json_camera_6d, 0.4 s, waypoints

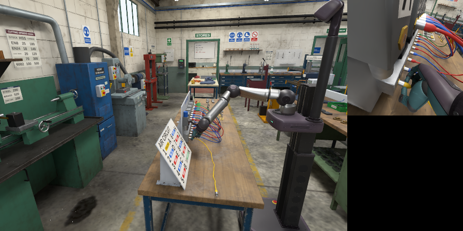R 142 192 1515, -39 85 36, 20 -31 93, 5, tips 18 33 106, 18 60 108, 6 45 63, -10 43 56, -22 42 51. Base. Camera 709, -2 -95 -31
{"arm": {"position": [0.142, 0.192, 1.515], "rotation": [-0.898, -0.438, 0.045, 0.196, -0.305, 0.932], "gripper": 0.005, "thumb": [0.018, 0.033, 0.106], "index": [0.018, 0.060, 0.108], "middle": [0.006, 0.045, 0.063], "ring": [-0.010, 0.043, 0.056], "little": [-0.022, 0.042, 0.051]}, "base": [0.000, 0.000, 0.000]}

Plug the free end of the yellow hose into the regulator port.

{"arm": {"position": [0.181, 0.164, 1.494], "rotation": [-0.900, -0.434, 0.030, 0.178, -0.306, 0.935], "gripper": 0.014, "thumb": [0.017, 0.026, 0.107], "index": [0.017, 0.068, 0.107], "middle": [0.006, 0.043, 0.074], "ring": [-0.010, 0.041, 0.063], "little": [-0.022, 0.040, 0.057]}, "base": [0.000, 0.000, 0.000]}
